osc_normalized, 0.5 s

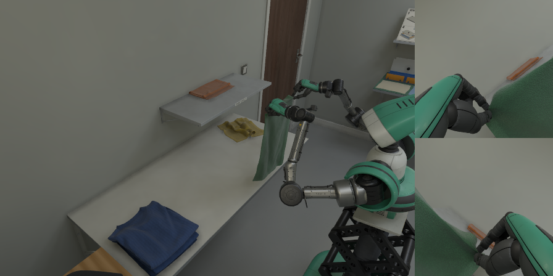R 546 -132 520, 65 15 -75, 73 17 67, 0, tips 15 32 124, 17 47 124, 6 45 63, -10 43 56, -22 42 51. L 545 126 519, 65 -17 -74, -72 18 -67, 0, tips 15 -41 124, 17 -56 126, 6 -45 63, -10 -43 56, -22 -42 51. Base. Camera -39 1282 1170, 55 -65 -53, -77 -64 -2

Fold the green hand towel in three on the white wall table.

[0.000, 0.000, 0.000, 0.000, 0.000, 0.000, 1.00, 0.000, 0.000, 0.000, 0.000, 0.000, 0.000, 0.000, 0.000, 0.000, 0.000, 0.000, 0.000, 0.000, 0.000, 0.000, 0.000, 0.000, 0.000, 0.000, 0.000, 0.000, 1.00, 0.000, 0.000, 0.000, 0.000, 0.000, 0.000, 0.000, 0.000, 0.000, 0.000, 0.000, 0.000, 0.000, 0.000, 0.000, 0.000, 0.000, 0.000]
